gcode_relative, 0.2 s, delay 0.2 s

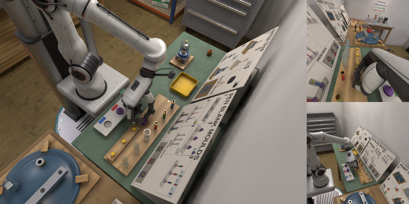R 456 -44 36, 41 -15 -90, -34 -94 0, 0, tips 25 51 154, 26 78 156, 9 62 98, -14 57 88, -30 57 79. Camera 673 -351 802, -27 45 -85, 81 58 6

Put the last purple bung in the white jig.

G91 G1 X-8.4 Y-7.1 Z13.9 A0.0 B0.0 C-2.0 S0.4
M100 (middle) 0.1 0.1 -2.5
M100 (ring) -0.4 0.5 -2.5
M100 (little) -0.5 0.8 -2.1
